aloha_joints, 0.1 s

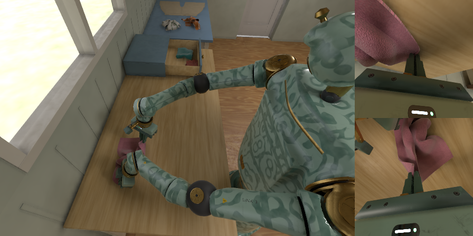R joints 69 16 -65 69 90 -102 12, 590 -94 115, 15 11 -98, 90 -42 9, 3. L joints 69 -4 -81 30 59 -65 -100, 670 79 18, 47 11 -88, -25 97 -1, 3. Torso joints 355. Base. Camera 407 328 813, 4 -63 -77, -100 -8 2
[1.211, -0.069, -1.420, 0.525, 1.022, -1.132, -1.747, 0.03, 1.210, 0.284, -1.128, 1.200, 1.569, -1.782, 0.203, 0.03, 0.355, 0.000, 0.000, 0.000]

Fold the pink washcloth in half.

[1.208, -0.026, -1.413, 0.614, 1.025, -1.181, -1.675, 0.03, 1.212, 0.283, -1.124, 1.195, 1.578, -1.784, 0.217, 0.02, 0.354, 0.000, 0.000, 0.000]
